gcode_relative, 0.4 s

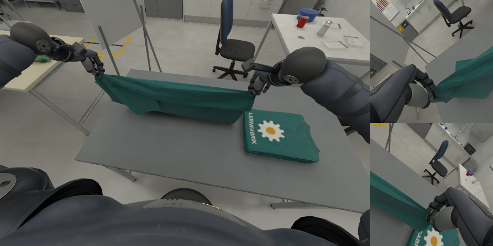R 524 -186 1113, 4 0 -100, 100 -3 4, 1, tips 16 41 123, 20 59 126, 4 57 125, -12 51 122, -27 53 109. L 538 436 1113, 4 0 -100, -100 3 -4, 1, tips 16 -42 123, 20 -58 125, 5 -58 125, -13 -52 122, -28 -54 109. Base. Head 8 57. Camera 120 10 1480, 53 8 -84, 15 -99 0

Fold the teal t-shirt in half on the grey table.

T1 G91 G1 X-1.0 Y-0.4 Z41.9 A0.1 B-0.8 C0.0 S0.0
T2 G91 G1 X0.0 Y0.6 Z41.8 A-0.2 B-0.7 C0.0 S0.0
